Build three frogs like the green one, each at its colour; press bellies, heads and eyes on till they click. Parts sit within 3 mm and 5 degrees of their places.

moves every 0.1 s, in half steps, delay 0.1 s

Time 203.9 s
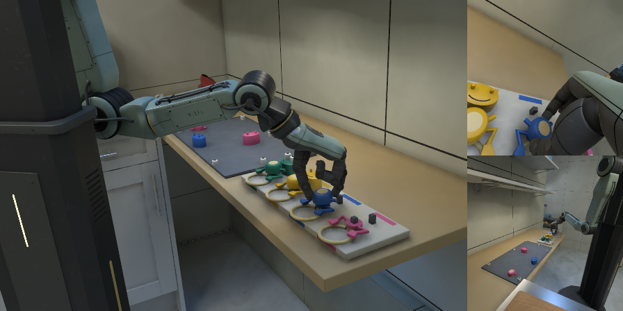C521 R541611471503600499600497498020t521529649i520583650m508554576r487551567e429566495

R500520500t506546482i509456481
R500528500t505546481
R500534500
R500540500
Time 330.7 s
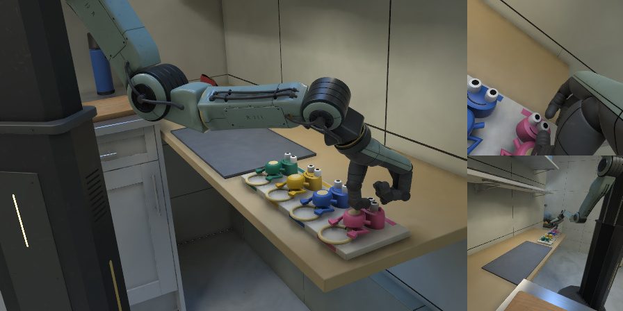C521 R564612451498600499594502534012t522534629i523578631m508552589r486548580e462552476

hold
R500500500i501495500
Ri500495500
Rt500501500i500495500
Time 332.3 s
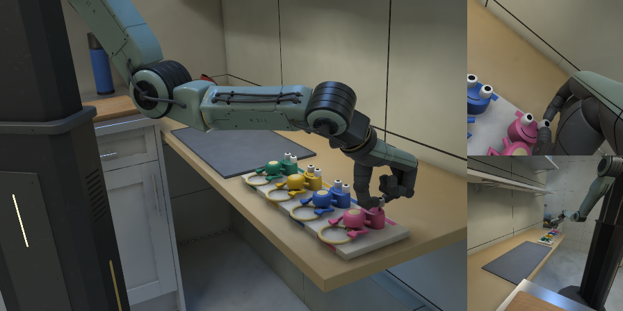C521 R567611449505600502590495543002t523539628i524570630m508552578r486550570e464550472

Rm500502498r500501498
hold
hold
R498502499
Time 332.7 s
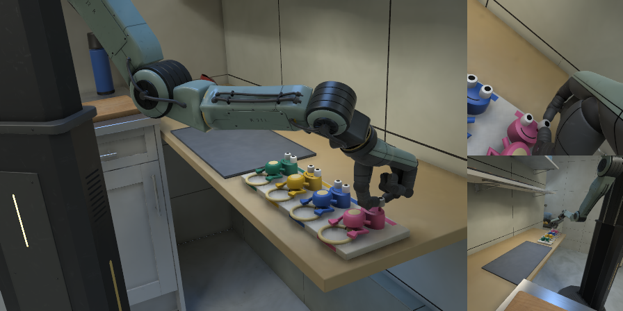C521 R567611449505600502590495543003t523539628i524570630m508554576r486551568e464550472

R497506500498500499500
R499508502
R500508500
R500510500
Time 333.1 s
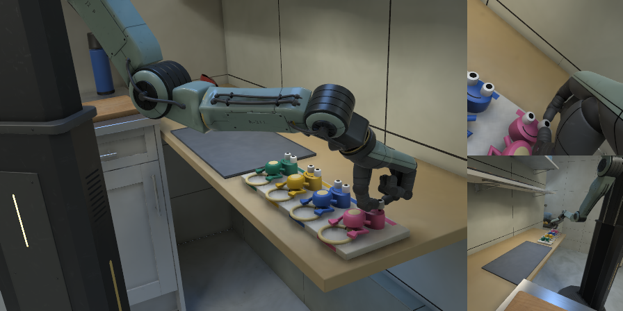C521 R567612449505600501590495543003t523539628i524570630m508554575r486551568e463550473

R500512500
R500508500
hold
hold
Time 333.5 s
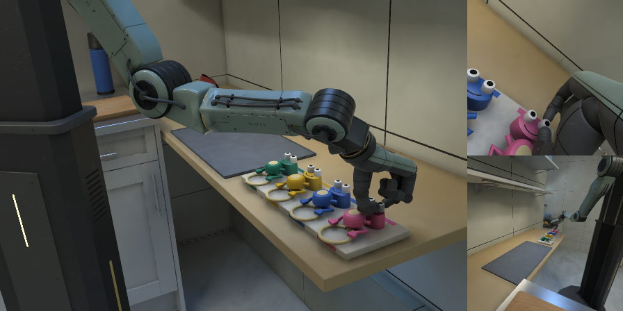C521 R567613449505600501590495543003t523540628i524570630m508554575r486551568e464550473

R500510500t501514494i503486492m500499502r500500501
R500518500t503523489i505479487
R499522502t503525487i505477485m500500501
R499530502m500500499
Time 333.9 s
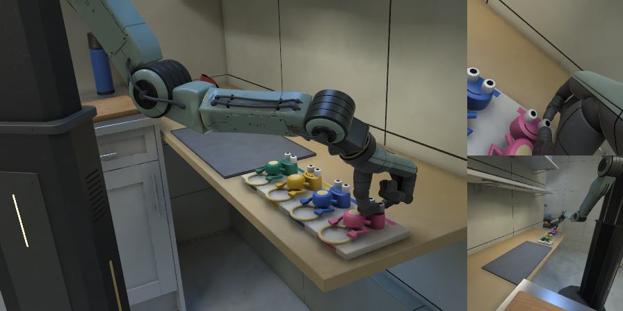C521 R567614449505600501590495543003t522540627i525570630m508554577r486551568e464550472

R499534502r500501499
R499538502i505477486m500500499
R500540503
R499536502
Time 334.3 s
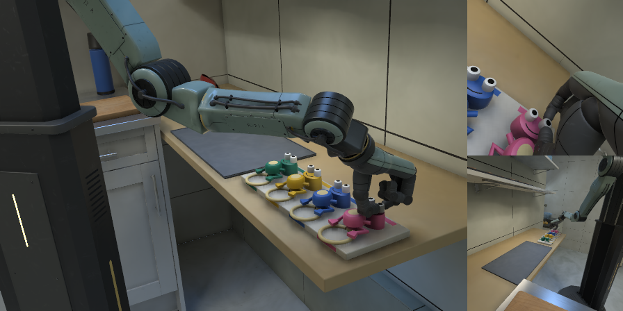C521 R567614449506600501590494543003t522540626i525570629m508554576r486552568e464550472

R499522502
R499508502
R499502502
R499498502
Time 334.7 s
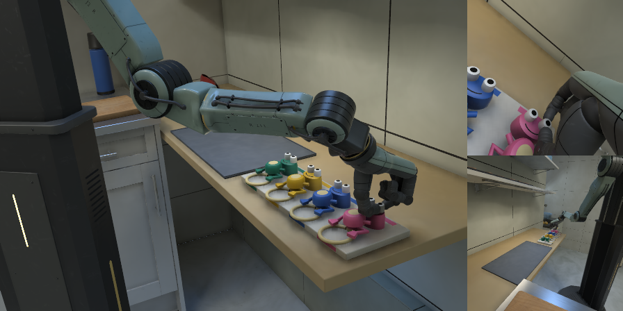C521 R567614449505600501590495543003t521540627i525569629m508554576r486552567e464550472

R499498502
R499498502t504523487i504479486
Rt504519490i504482489m500501498r500500499
Rt503515492i503486492r500501498
hold
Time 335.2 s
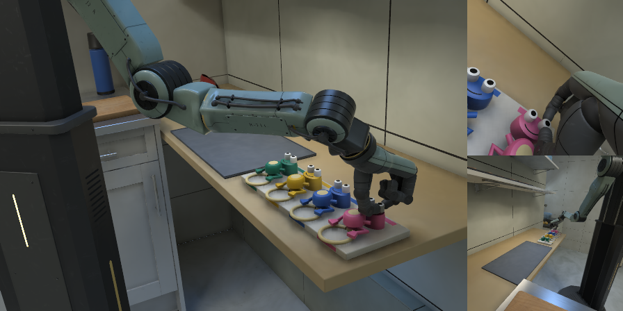C521 R567614449505600501590495543002t521540628i525569630m508554575r486552567e464550473

R500498500t504516492i502485491r500499500
Rt504519490i499483489m500500501r500499501
R500496500t504521488i499480487
Ri502480487m500499501
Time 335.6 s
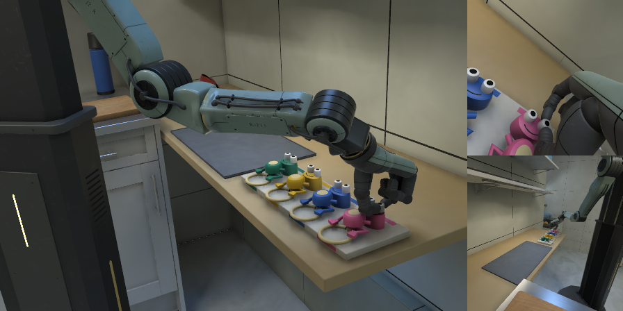C521 R567614449505600501590495543003t520540628i527569630m508555574r486552566e464550472

Rt506524486i504478485
Rt506525486
hold
hold
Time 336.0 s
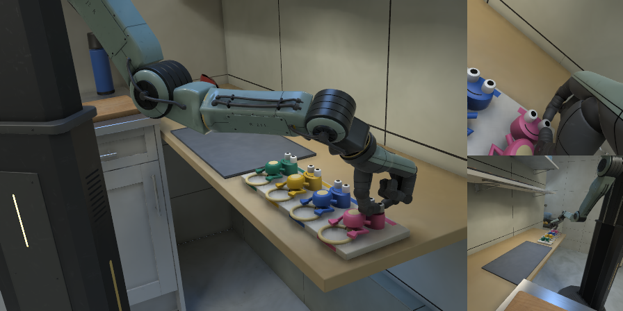C521 R567614449505600501590495543002t521540628i525569630m508554575r486552567e464550473

R500500500t502513493i502488493
R500502500t499500500i500499500
Rt500499500i501500500
Rt500499500i500501500
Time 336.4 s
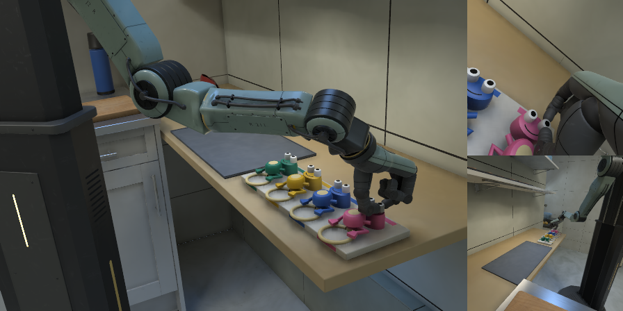C521 R567614449505600501590495543003t521540628i524569630m508554575r486552567e464550473

hold
Rt500499500i500501500
Rt500495500i500505500m500500501r500500501
Rt501494500i499508499m500499506r500498506
Rt501496500m500499507
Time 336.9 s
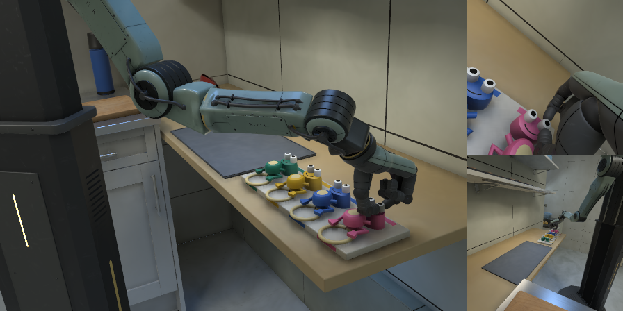C521 R567614449505600501590495543006t521538628i525571630m508554575r486552567e464550472

R500498500t501501500i499503500m500500507r500499506
R500490500i500500501m499500507r500499506
R494474501t500497501i499504501m499500507r500499506
R484452506500504500500t501492501i499508500
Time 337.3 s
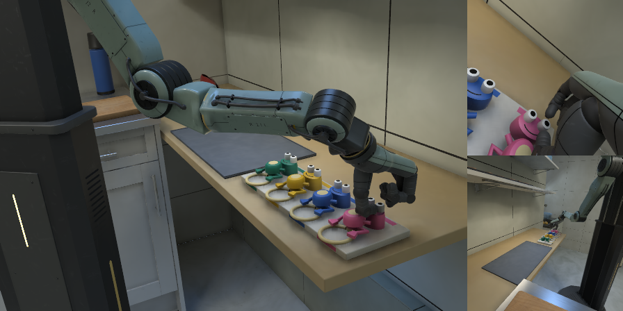C521 R567614449505600501590495543013t522534628i523579630m508553583r486550574e464550472

R471438509500510500500t500489501i498511500
R460436515502512501500t498489505i498511505r500500501
R451438517502514501500t496489511i497510511
R450440518502516501500t497490515i498508514
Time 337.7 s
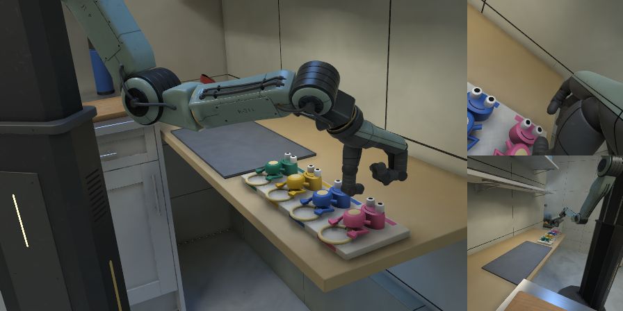C521 R561601451506600500593495538029t522523630i522590632m507553589r486549579e457555476

R451442517500516503500t499491514i499506513
R463460513500510503500t502494508
R480480508502504501500i500504504
R493494503502502501500t500499501
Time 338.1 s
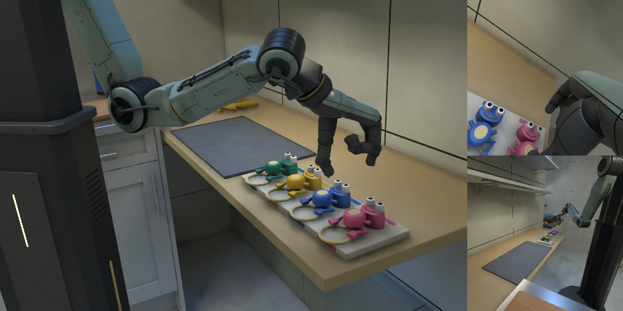C521 R551589454505600500596495527046t519511648i519600649m507553589r486549579e449559481

Rt499499500
hold
Rt500499500
hold
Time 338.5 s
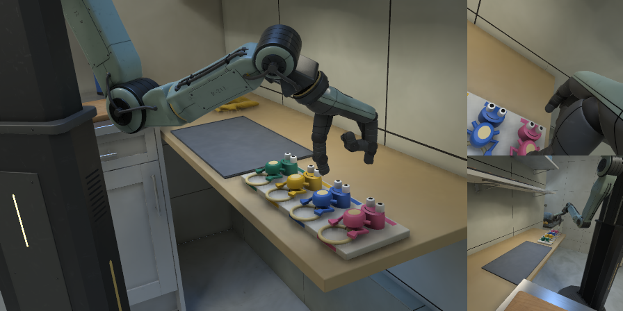C521 R550588454505600500596495526049t519510648i519603650m507553589r486549579e448559481

hold
hold
hold
hold
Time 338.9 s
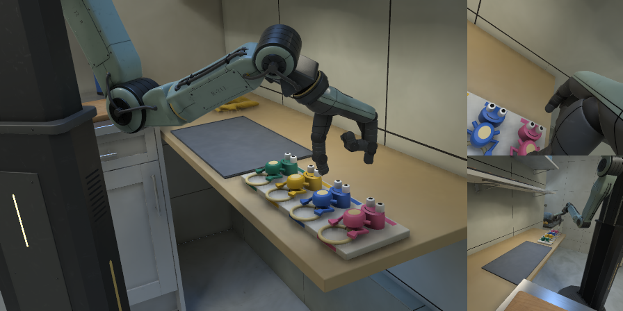C521 R550588455505600501596495526050t519509648i519603650m507553589r486549579e448559481

hold
hold
hold
hold
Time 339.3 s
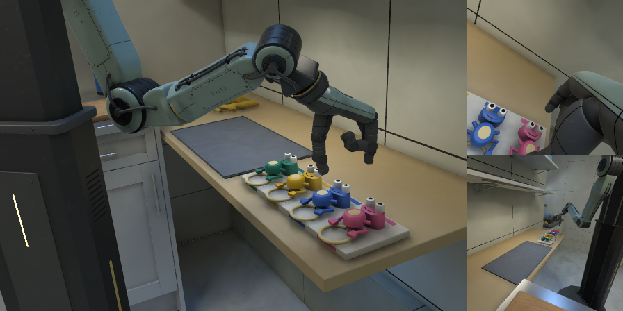C521 R550588455505600501596495526050t519509649i519603650m507553589r486549579e448559481

done
